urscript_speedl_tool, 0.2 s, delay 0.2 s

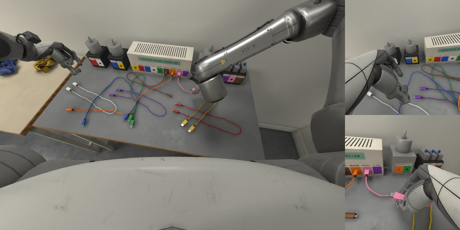R 126 478 400, -33 91 27, 64 1 77, 5, tips 16 35 134, 17 65 135, 7 49 67, -11 47 60. L -396 343 410, 33 94 9, 26 0 -96, 13, tips 16 -30 122, 18 -72 123, 7 -47 80, -11 -43 71. Base. Head 0 62. Camera 1390, 0 88 47, 100 0 0

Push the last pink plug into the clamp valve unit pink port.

speedl(in_tool([-0.032, 0.083, -0.028, -0.54, 0.00, 1.15]), a=5) # right
rq_move(255) # right
set_thumb([0.000, 0.015, -0.005]) # right
set_index([0.003, -0.011, -0.005]) # right
set_middle([0.000, 0.000, 0.000]) # right
set_ring([0.000, 0.000, 0.000]) # right
speedl(in_tool([0.000, 0.000, 0.000, 0.00, 0.00, 0.00]), a=5) # left
rq_move(221) # left
set_thumb([0.000, 0.000, 0.000]) # left
set_index([0.000, 0.000, 0.000]) # left
set_middle([0.000, 0.000, 0.000]) # left
set_ring([0.000, 0.000, 0.000]) # left
set_base([0.000, 0.000, 0.00])
set_head([0.00, 0.00])
